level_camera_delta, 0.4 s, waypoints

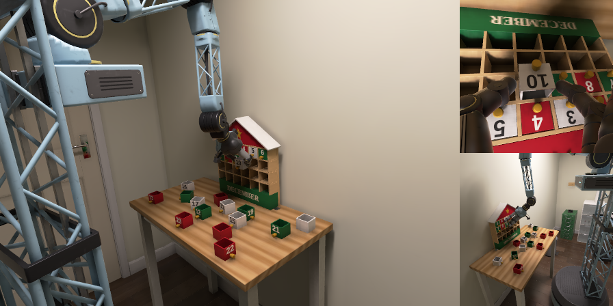R 20 350 1219, 34 74 58, -75 -16 64, 60, tips 0 -43 176, 30 118 163, 0 40 178, -30 122 159. Camera 562, -2 25 97, 100 7 0

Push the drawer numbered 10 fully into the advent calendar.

R469492484507500506501i500507494m500501500r500503498
